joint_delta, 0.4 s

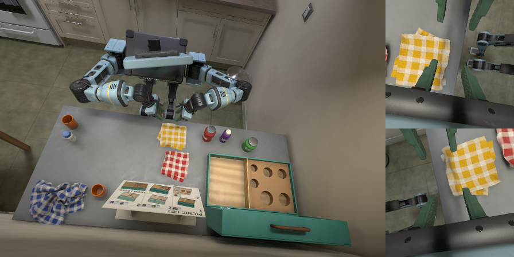R joints 140 19 -78 108 -76 73 5, 430 69 143, 1 48 -88, 100 -4 0, 47. L joints 151 59 -91 121 -56 74 -28, 429 162 143, -2 -48 -87, -100 3 1, 44. Torso joints 227. Base. Camera 971 154 1111, -44 10 -90, -6 99 13

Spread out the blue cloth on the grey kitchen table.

R500500500499500500500500 L500500500500500500500500 B520447497
